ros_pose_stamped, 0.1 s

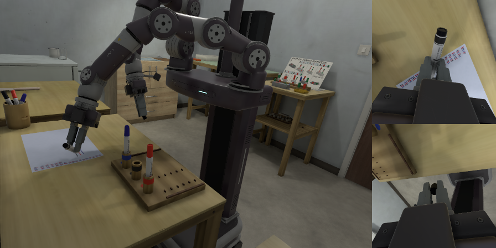R 313 -84 857, -1 43 -90, -25 -87 -41, 13. L 590 -30 802, 40 21 -89, 73 -67 17, 15. Base. Camera 786 668 1155, -65 -68 -35, -75 66 10
right_pose: {position: {x: 0.3133, y: -0.0837, z: 0.8572}, orientation: {x: -0.967, y: 0.123, z: 0.034, w: 0.218}}
right_gripper: {position: 0.0133}
left_pose: {position: {x: 0.5896, y: -0.0296, z: 0.8019}, orientation: {x: -0.883, y: -0.409, z: -0.232, w: 0.012}}
left_gripper: {position: 0.0145}
base: {forward: 0.0000, left: 0.0000, turn_left: 0.000}

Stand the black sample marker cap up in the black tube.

right_pose: {position: {x: 0.3130, y: -0.0840, z: 0.8573}, orientation: {x: -0.968, y: 0.123, z: 0.034, w: 0.218}}
right_gripper: {position: 0.0003}
left_pose: {position: {x: 0.5803, y: -0.0151, z: 0.8379}, orientation: {x: -0.874, y: -0.450, z: -0.184, w: -0.005}}
left_gripper: {position: 0.0000}
base: {forward: 0.0001, left: -0.0002, turn_left: 0.000}
